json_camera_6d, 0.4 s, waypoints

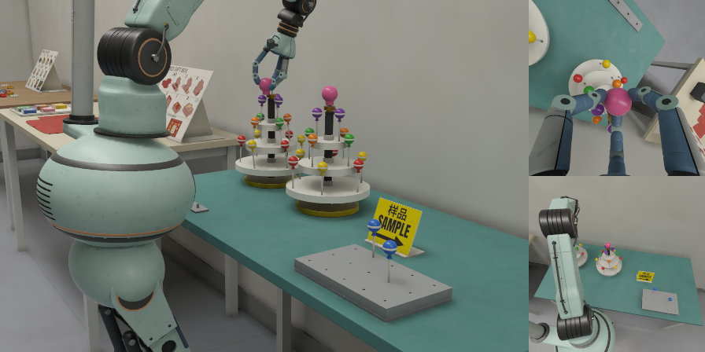R 8 -273 1843, -36 90 26, -56 -43 71, 33, tips 0 -24 146, 22 13 147, -21 12 146. Base. Camera 499, 0 -97 -24
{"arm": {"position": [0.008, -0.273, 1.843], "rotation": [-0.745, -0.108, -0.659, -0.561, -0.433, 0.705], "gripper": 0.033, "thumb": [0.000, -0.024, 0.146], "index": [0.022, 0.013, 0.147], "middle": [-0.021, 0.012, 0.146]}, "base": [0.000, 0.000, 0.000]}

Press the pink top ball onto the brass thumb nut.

{"arm": {"position": [0.023, -0.307, 1.894], "rotation": [-0.779, -0.120, -0.615, -0.510, -0.449, 0.734], "gripper": 0.019, "thumb": [0.000, -0.009, 0.140], "index": [0.003, 0.002, 0.137], "middle": [-0.002, 0.001, 0.137]}, "base": [0.000, 0.000, 0.000]}
